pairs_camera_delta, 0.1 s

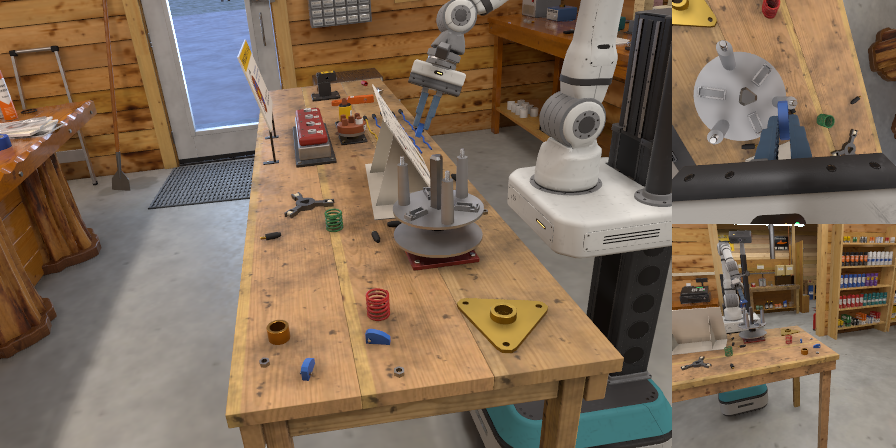R 186 -219 1158, -28 93 22, -95 -30 6, 11. Base. Camera 638, -9 -89 -45

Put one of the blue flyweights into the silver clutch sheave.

position x=+14 y=+22 z=+32 rotation rx=+3.9 ry=-2.1 rz=-8.0 grip=-11 | base forward=+0 left=+0 turn_left=+0.0
